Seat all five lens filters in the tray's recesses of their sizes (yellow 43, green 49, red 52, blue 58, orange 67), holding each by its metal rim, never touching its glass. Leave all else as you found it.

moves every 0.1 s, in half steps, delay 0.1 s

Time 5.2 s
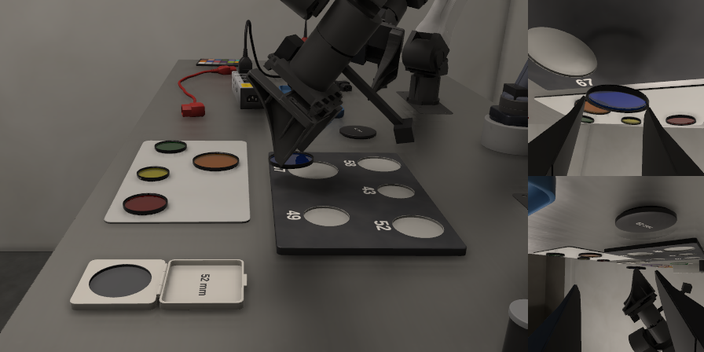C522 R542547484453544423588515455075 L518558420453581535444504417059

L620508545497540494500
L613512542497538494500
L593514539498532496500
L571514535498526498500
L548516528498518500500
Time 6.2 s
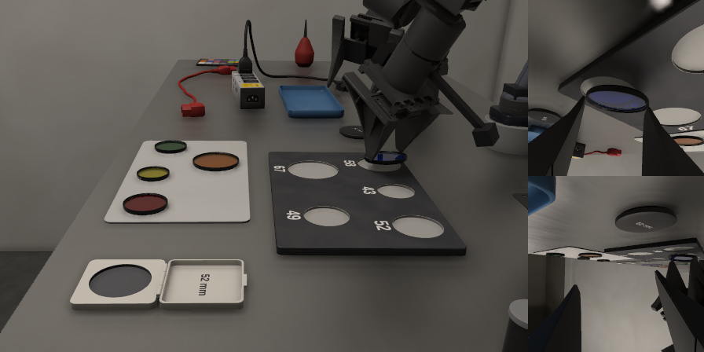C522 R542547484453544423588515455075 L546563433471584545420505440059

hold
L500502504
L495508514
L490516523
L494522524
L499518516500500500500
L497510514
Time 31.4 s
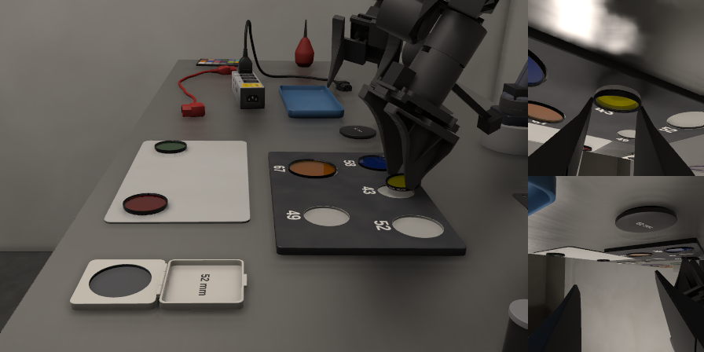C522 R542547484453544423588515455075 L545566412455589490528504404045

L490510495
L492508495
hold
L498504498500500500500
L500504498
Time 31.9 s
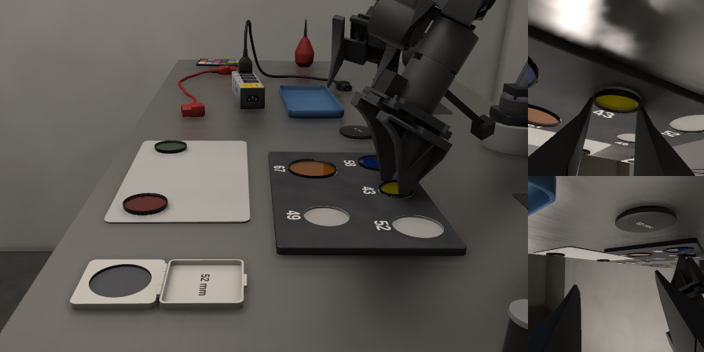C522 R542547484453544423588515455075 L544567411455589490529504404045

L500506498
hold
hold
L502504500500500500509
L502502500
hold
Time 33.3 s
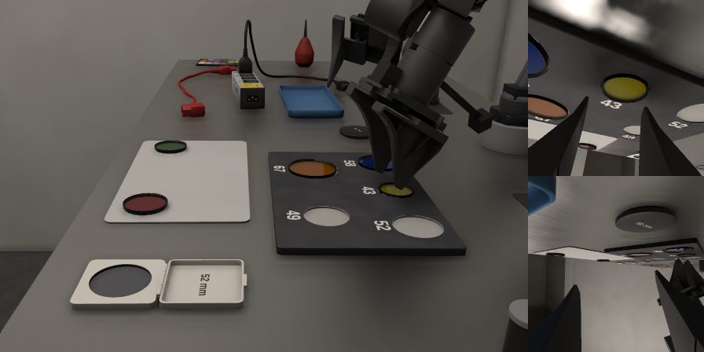C522 R542547484453544423588515455075 L539563414452588493523505403054

L395478555501526510500
L393486554501528510500
L388492556501528508500
L386494556501528510500
L386498556501528510500
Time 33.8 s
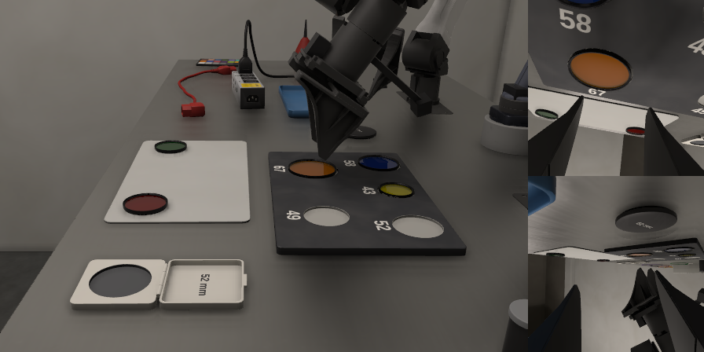C522 R542547484453544423588515455075 L513559428445583506499507400063

L388500556501528510500
L388504558499530508500
L388508558499528508500
L388514558501528508500
L393520552501528508500
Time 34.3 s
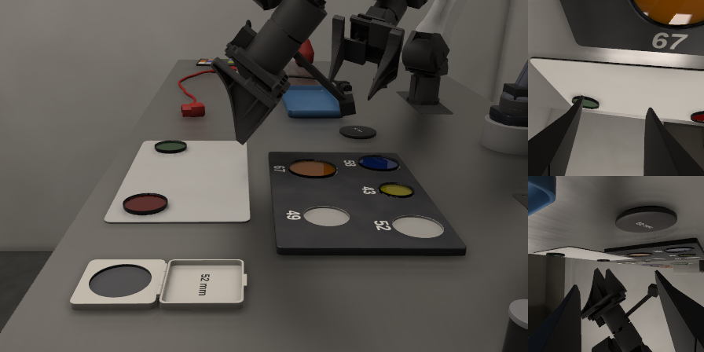C522 R542547484453544423588515455075 L489559441442579518478506403063

L397524547499528506500
L412524540499524506500
L429524534499520506500
L452520524502514504500
L464514515502508504500
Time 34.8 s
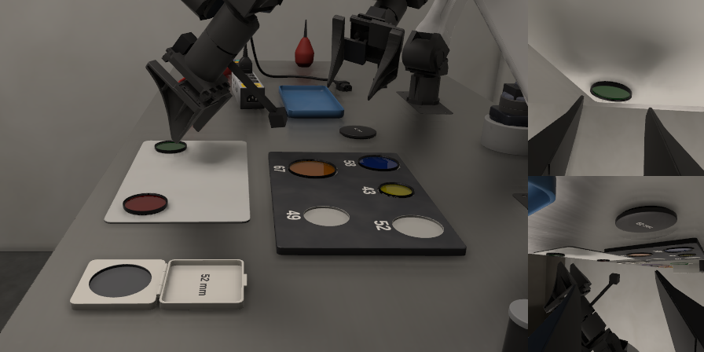C522 R542547484453544423588515455075 L469563451442576530459505409063

L481508506
L490504503500502502500
hold
hold
L493508509
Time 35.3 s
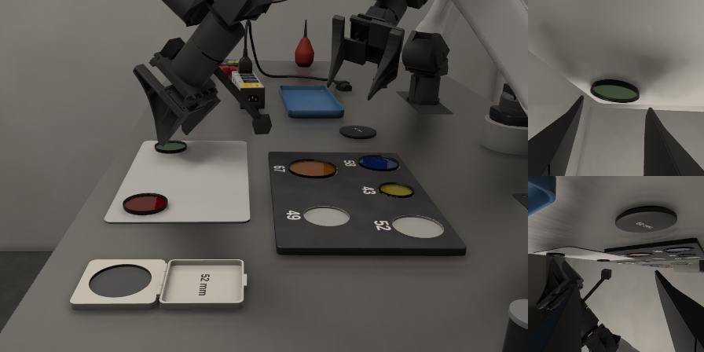C522 R542547484453544423588515455075 L466564453442575532457505410063

L492516519502502500500
L490518517
L493514513
L493510509
L493508505502500502500
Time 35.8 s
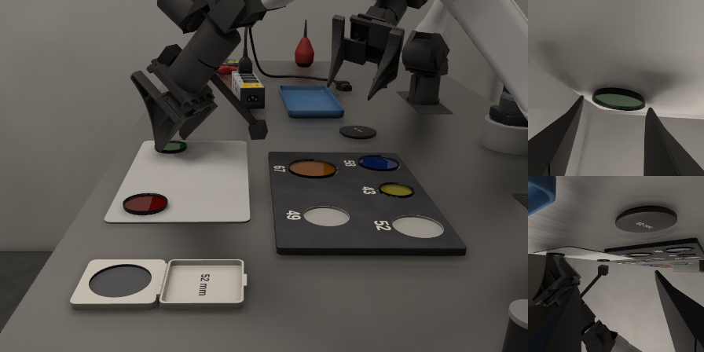C522 R542547484453544423588515455075 L465567455442575533456505410063

L495506506
hold
L500508502
L500508502
hold
hold
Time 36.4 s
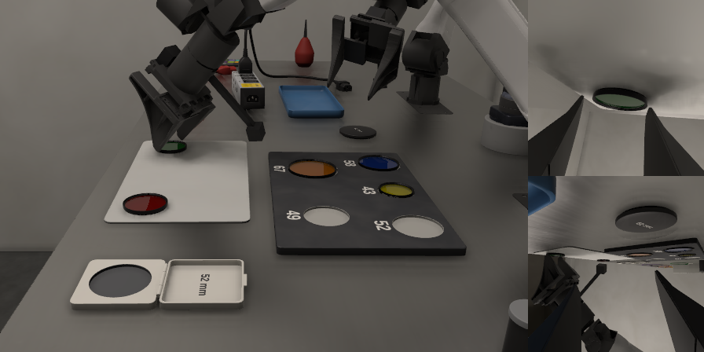C522 R542547484453544423588515455075 L464567455441574533457505410063

L502506500500500498500
L504508498498500498486
hold
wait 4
L507492491498496498500
L514476479498492498500
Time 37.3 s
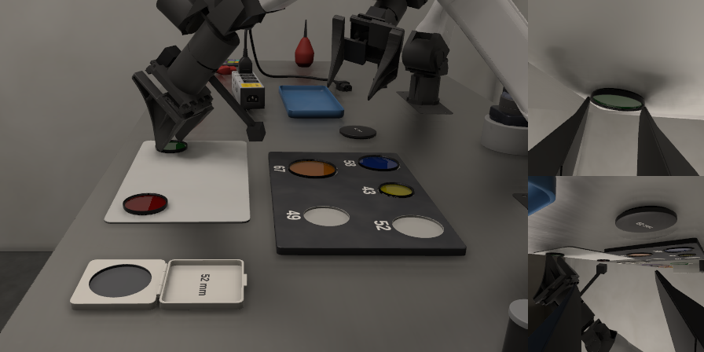C522 R542547484453544423588515455075 L464567454441574532457505410050

L533466467500490498500
L547460450500488498500
L561462431500484498500
L572464420500482500500
L582474415500480498500
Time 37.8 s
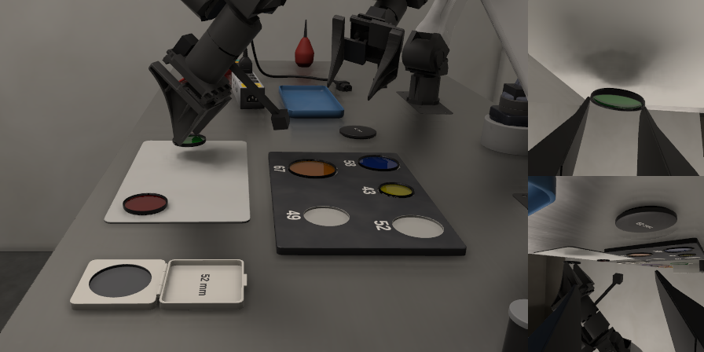C522 R542547484453544423588515455075 L475560442440576525467505406050

L586484416500480498500
L584492415500482496500
L586498414498482496500
L584498413498482496500
L584500417499482494500
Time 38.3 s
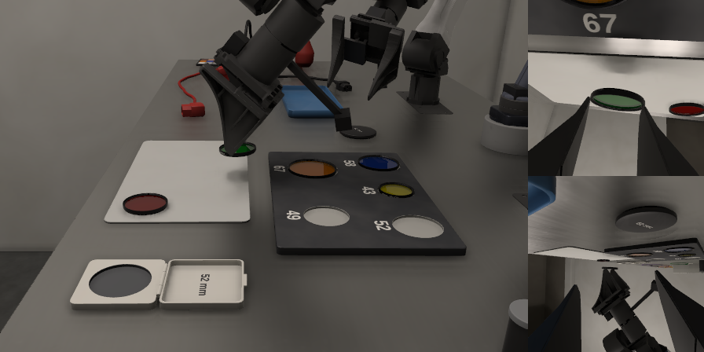C522 R542547484453544423588515455075 L495559422440578516481505402050

L582502419501482494500
L584506419500484496500
L584510417500484496500
L582516417498484496500
L567518428499484494500
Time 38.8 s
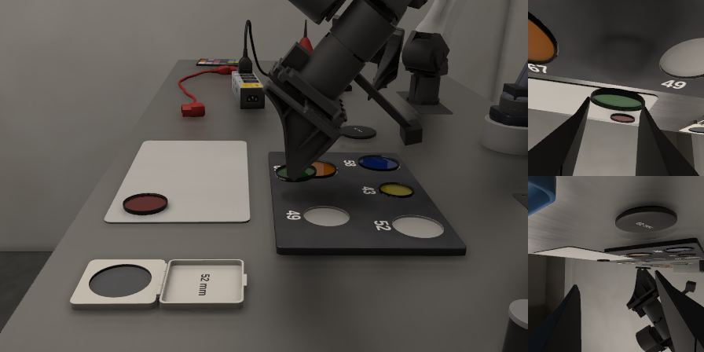C522 R542547484453544423588515455075 L515560400441581506496505400050

L553520443500488496500
L534516461500492498500
L520510476500496500500
L509504487
L503500494500498502500
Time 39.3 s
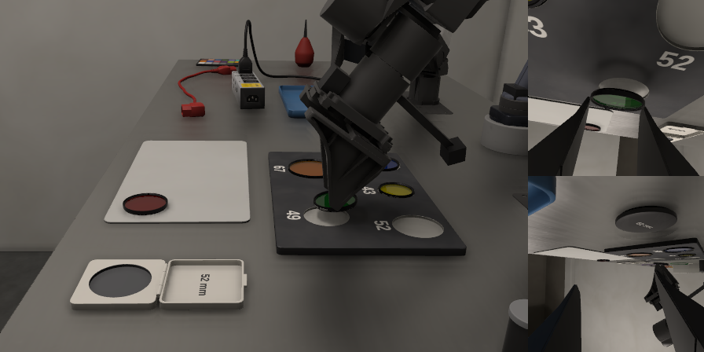C522 R542547484453544423588515455075 L521563393442582503502505400050

hold
hold
L496510498500500500500
L492520497
L490522495
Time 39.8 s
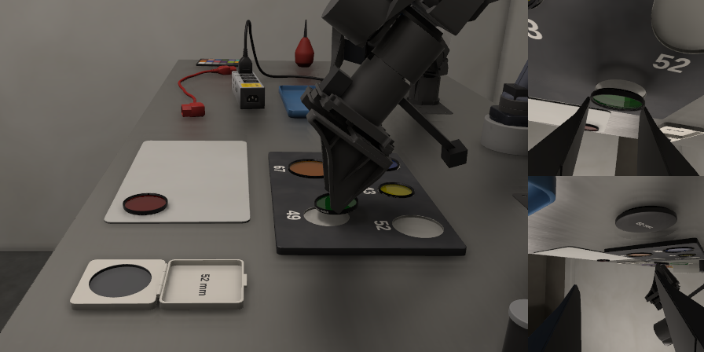C522 R542547484453544423588515455075 L520565393442582503502505400050

L490518495
L488508497
L486504499
L492506499
L498508500
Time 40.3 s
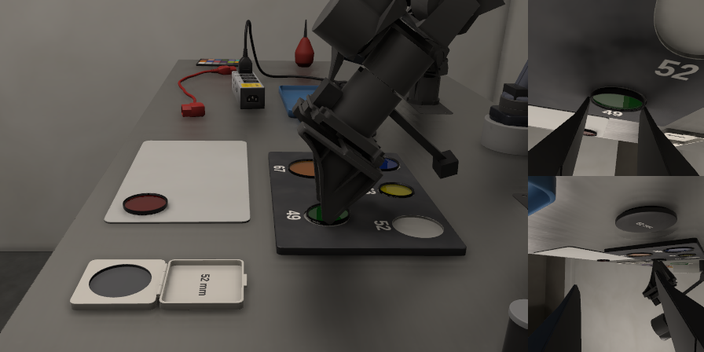C522 R542547484453544423588515455075 L518567392442581502502505400050

L500508500
hold
hold
L502506500500500498510
L502504500
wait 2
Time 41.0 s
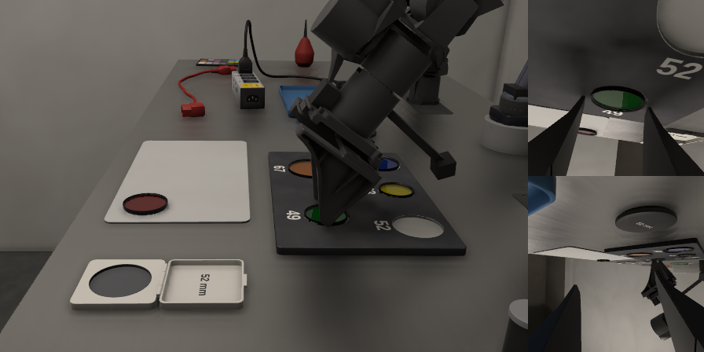C522 R542547484453544423588515455075 L518567392442581502502504400060

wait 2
L496486500500500500500
L484468501500502502500
L459458506
L434460514502504504505
L406470515502504504500
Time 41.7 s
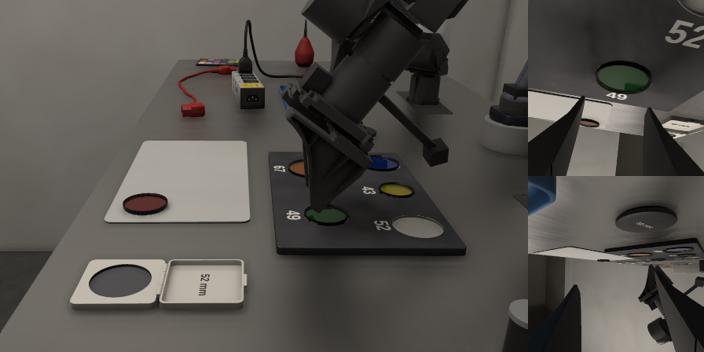C522 R542547484453544423588515455075 L512561393441580503501505400065

L388480512499504506500
L378492513499506506500
L380506517499506506500
L380516519500506504500
L382520517502506504500
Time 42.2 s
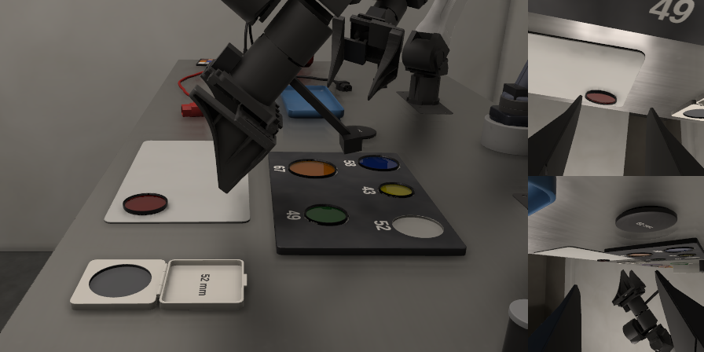C522 R542547484453544423588515455075 L482560398437577506496505400065

L398520515502506504500
L420522515500504504500
L449522511500504502500
L465520507
L482514502
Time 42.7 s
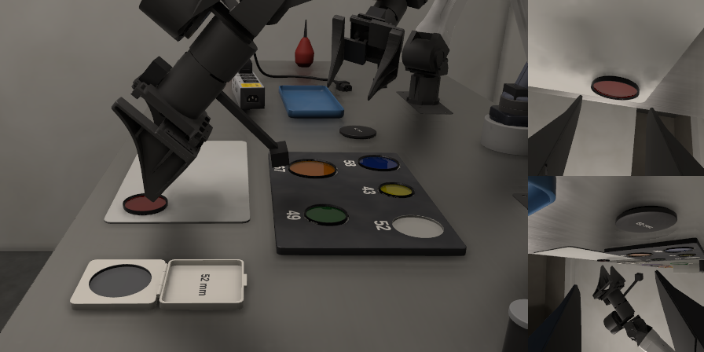C522 R542547484453544423588515455075 L468564399436576508494505400065

hold
hold
hold
L492504501500500502500
L488510503500498502500
L484514503
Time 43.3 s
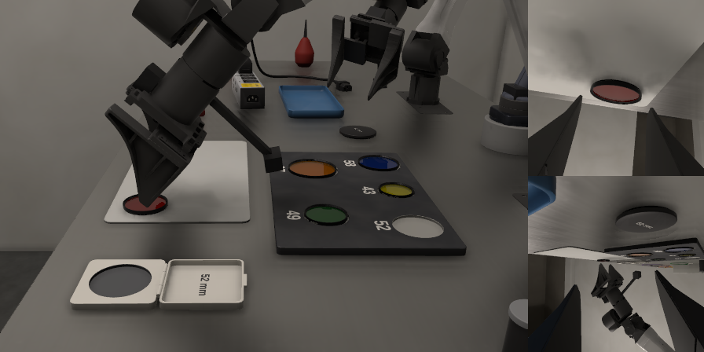C522 R542547484453544423588515455075 L467565400435576508494505400065

L486516503
L488512503498500502500
L490508501
L490504501500500502500
L492504501
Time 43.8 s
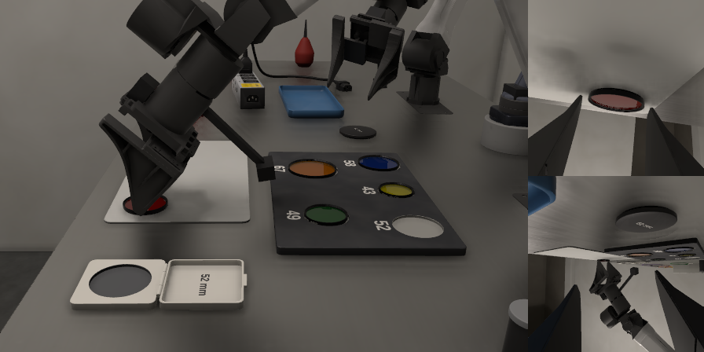C522 R542547484453544423588515455075 L465568400435576507495504400065

hold
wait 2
L496500500
L498498500500500502486
L498500502
hold
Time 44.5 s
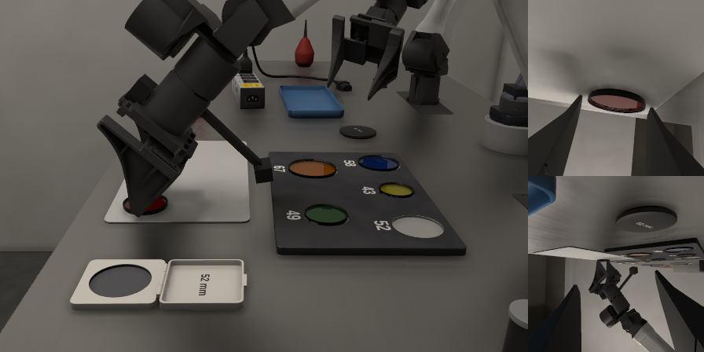C522 R542547484453544423588515455075 L464568400434575507495505400053

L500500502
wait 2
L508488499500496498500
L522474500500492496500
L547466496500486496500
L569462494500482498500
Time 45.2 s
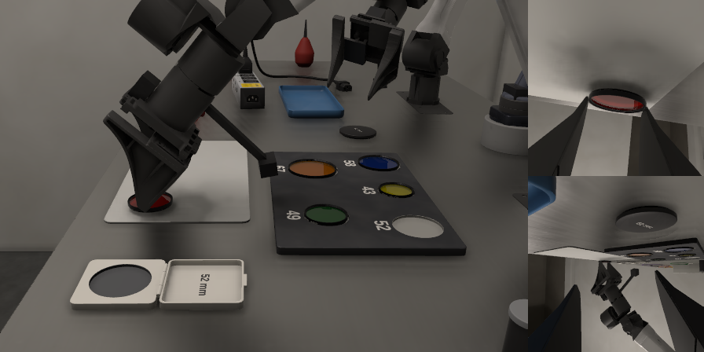C522 R542547484453544423588515455075 L470564399436577503501505400053

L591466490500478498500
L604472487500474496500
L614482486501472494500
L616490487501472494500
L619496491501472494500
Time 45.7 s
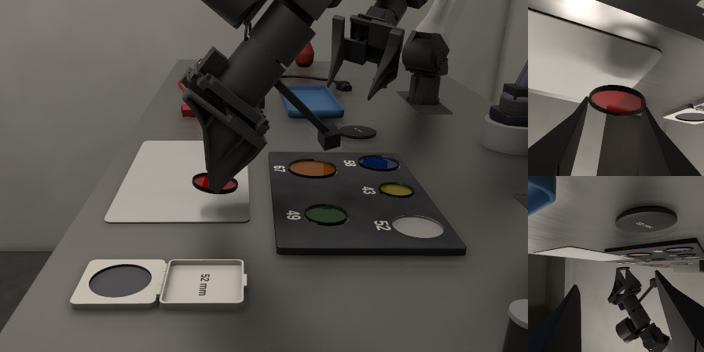C522 R542547484453544423588515455075 L491559396439579492519505402053

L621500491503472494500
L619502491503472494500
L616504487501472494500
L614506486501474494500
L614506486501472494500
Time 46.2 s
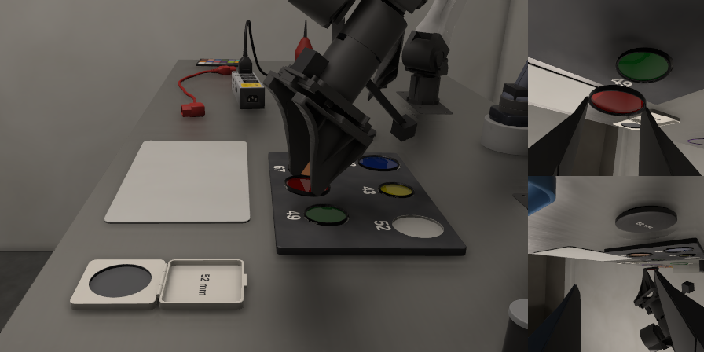C522 R542547484453544423588515455075 L521560393446582479543505410053

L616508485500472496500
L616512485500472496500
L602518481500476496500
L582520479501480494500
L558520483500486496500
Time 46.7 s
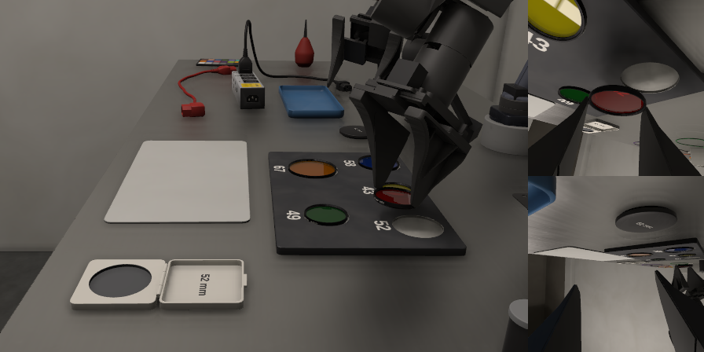C522 R542547484453544423588515455075 L544563389454583470559503420053

L537516489502490498500
L519510494
hold
hold
L500506498507500491500
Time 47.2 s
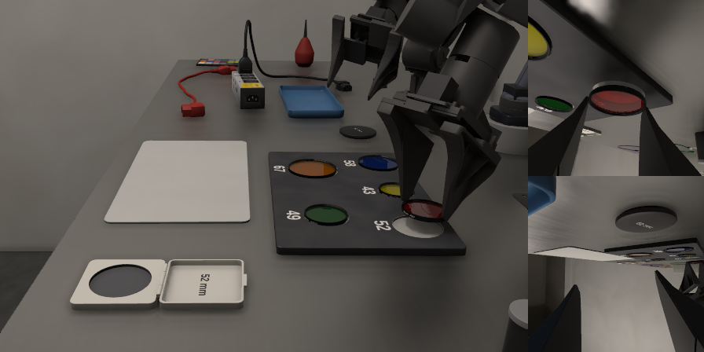C522 R542547484453544423588515455075 L547564388455584469562504421053

L498510496512500483500
L493510493514500481500
L487506493511500487500
L485504493509500493500
L485504491
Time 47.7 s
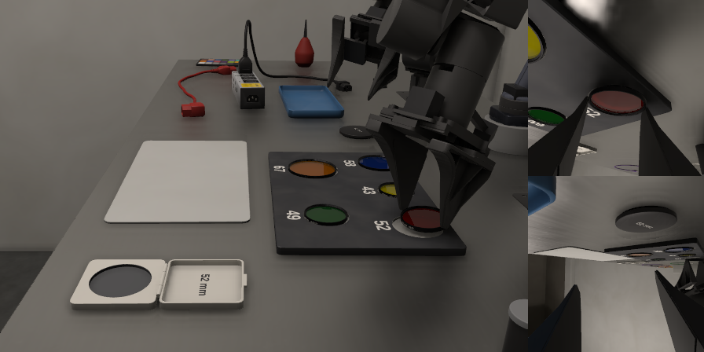C522 R542547484453544423588515455075 L546567387466591476562503422053

L489504491
L491502493
L494504495500500500500
L498506496
hold
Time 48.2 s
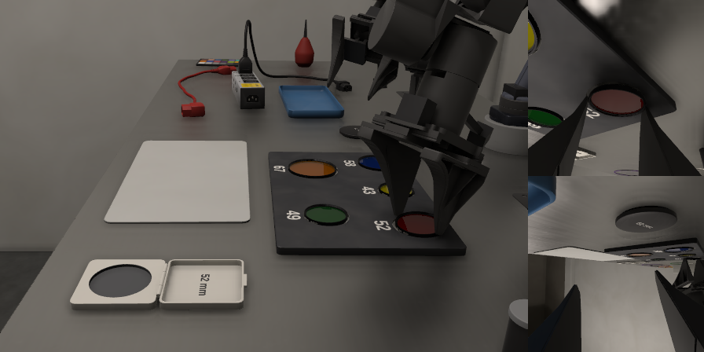C522 R542547484453544423588515455075 L544567385466591477562503422053

L500506498
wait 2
L500502502500500498500
L500498504
L496498502500500500500
L494498501
L496502500
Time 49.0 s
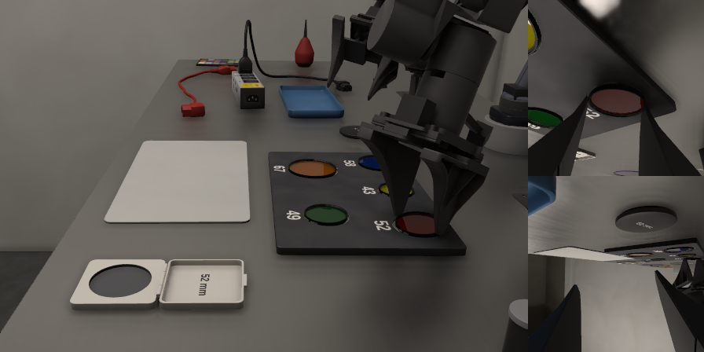C522 R542547484453544423588515455075 L544567386467592477562503422053

L498506500
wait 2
L500504500500500500500
L500500500500500498500
L496500502
L494500501500500500500
L496504502
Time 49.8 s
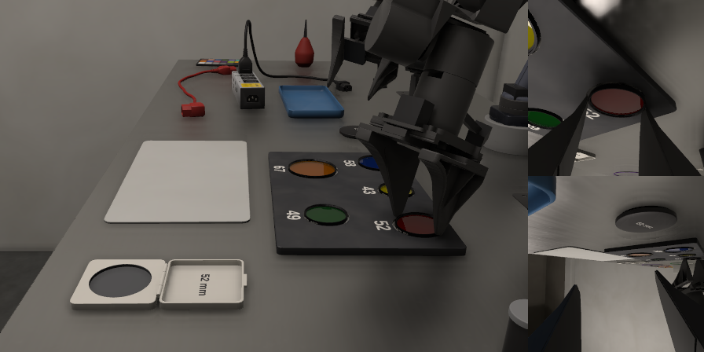C522 R542547484453544423588515455075 L544568386468592477562502422053

L500506500
hold
L500506502
L500506502500502500500
hold
L500506502
L500506502500500500510
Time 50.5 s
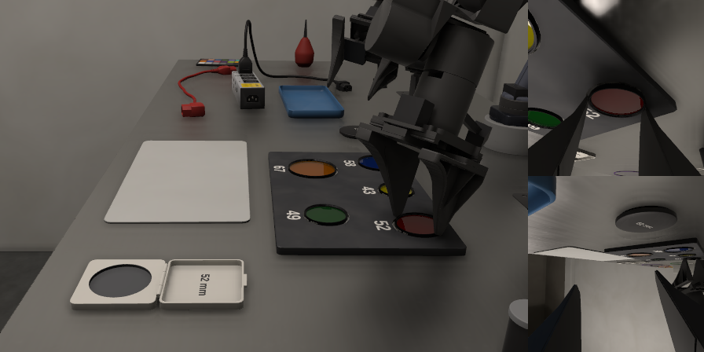C522 R542547484453544423588515455075 L544568385467592477562502422053

hold
L498504502
hold
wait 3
L500498502
L502492502500502502500
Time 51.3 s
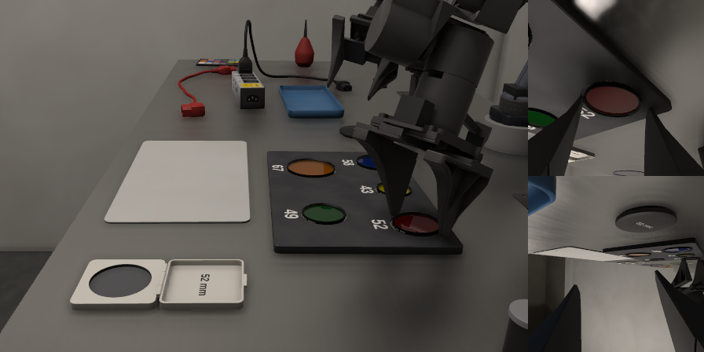C522 R542547484453544423588515455075 L544568385468592476563502422063

L499492506495502510500
L499494506486502517500
L499498506482502522500
L500500504480502522500
L500506502
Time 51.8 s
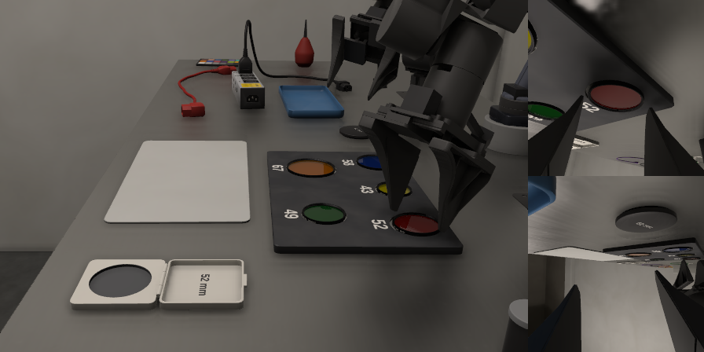C522 R542547484453544423588515455075 L544566386456584468561502421063

L502510500492500503500
hold
L502504500
L502504500500500500500
hold
L502502500
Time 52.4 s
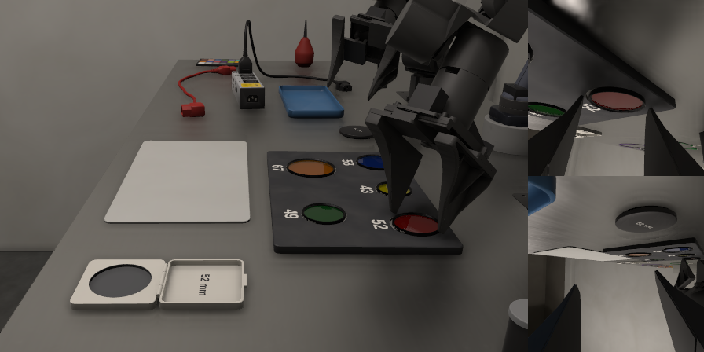C522 R542547484453544423588515455075 L544567386454582465561501421063

L502496500
L500492500
L496496500498502500500
L490500497
L492506495498500502500
L494506497
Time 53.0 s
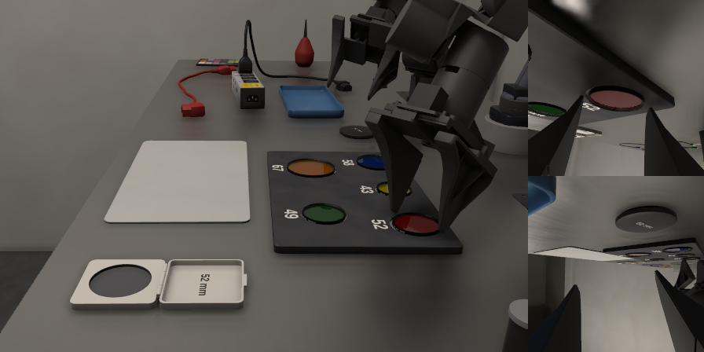C522 R542547484453544423588515455075 L544567386454582465560500420063

hold
L502506498
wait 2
L506504497498500498500
L508504497498500496489
hold
L508504497
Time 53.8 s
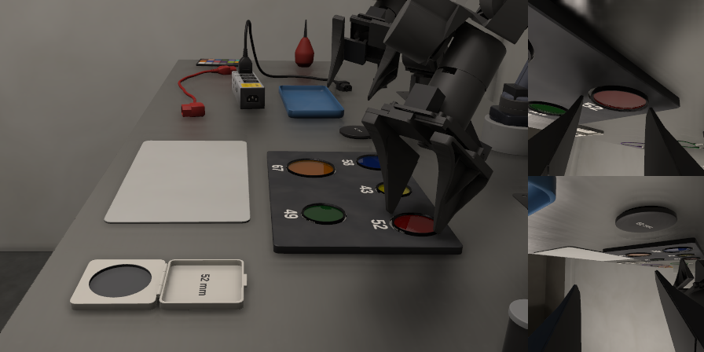C522 R542547484453544423588515455075 L543567386454581465560500420054

L508502497498500498497
hold
hold
L506504497498498496496
L506504497498500496508
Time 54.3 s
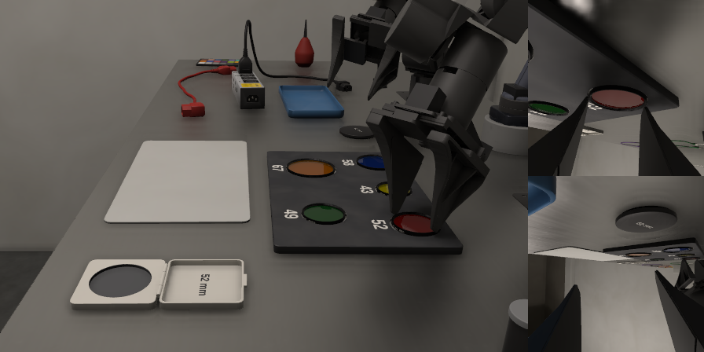C522 R542547484453544423588515455075 L543567386453581465560500420053

hold
hold
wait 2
L508492501507500493500
L510482505511502489500
L511478509513504489500
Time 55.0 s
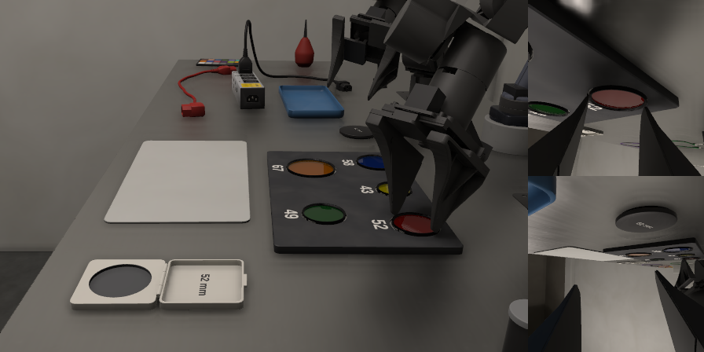C522 R542547484453544423588515455075 L544566386455583467561501420053

L509482511511504493500
hold
hold
hold
L492500495500500498500
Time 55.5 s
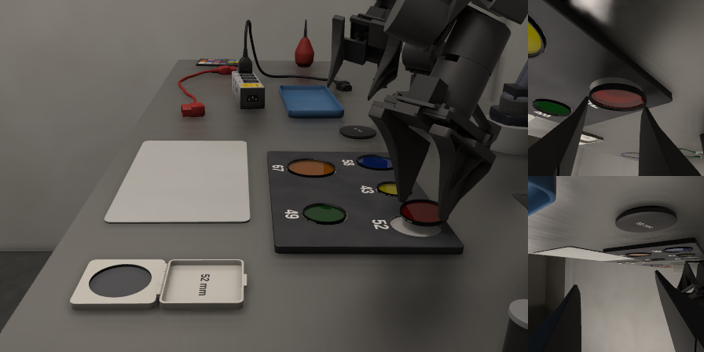C522 R542547484453544423588515455075 L546564387459587472559502419053

L487506493
L487514493500498496500
L490514495
L494510497500500498500
L496506498
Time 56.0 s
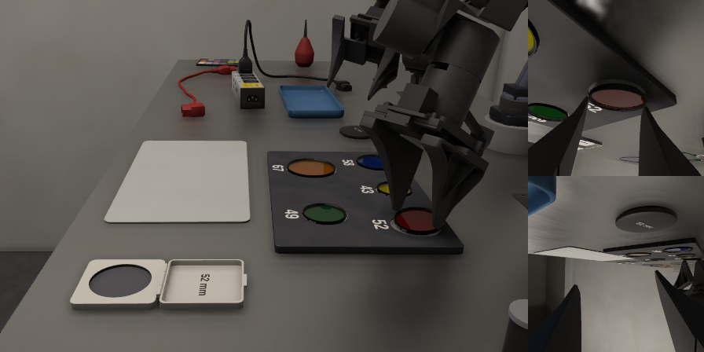C522 R542547484453544423588515455075 L544566386461588472560501420053

L498506498
L500508498
L500508500
L502506502
L500504502
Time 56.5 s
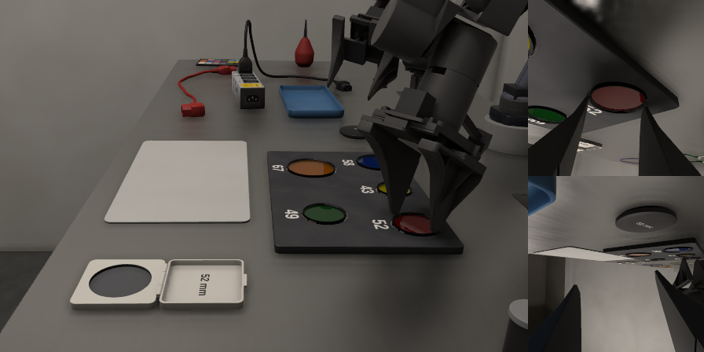C522 R542547484453544423588515455075 L543567386461588472560501420053

L500506502500500500500
hold
hold
L502504500500500500510
L502502498
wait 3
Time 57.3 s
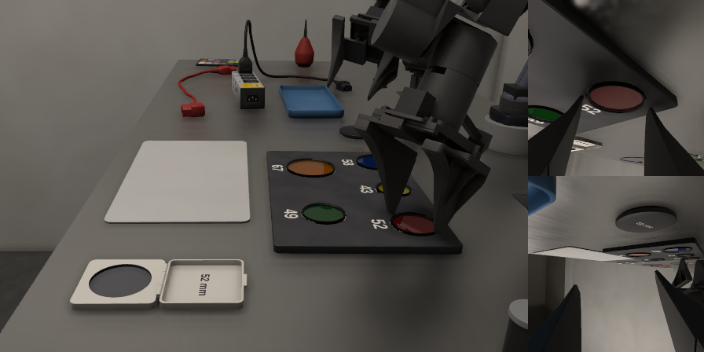C522 R542547484453544423588515455075 L543567386461588471560500420063

hold
L498486498500502502500
L495466493500506504500
L485446485499512506500
L472436477499518508512
L459434466499522508500
L450434457497524508500
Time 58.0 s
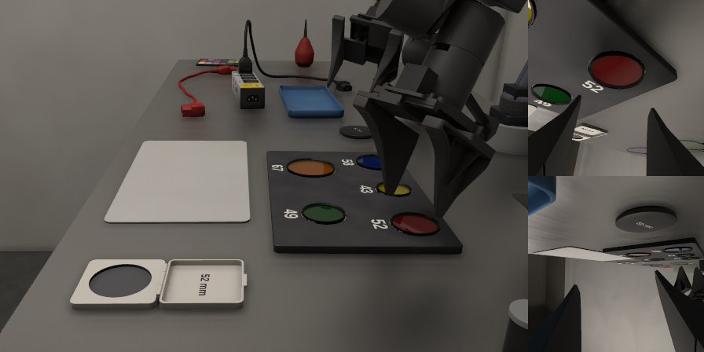C522 R542547484453544423588515455075 L540558383456586475553502415075

L440434450497524510500
L438436452497524510500
L442448458499522510500
L449460467499518508500
L462476474499512506500
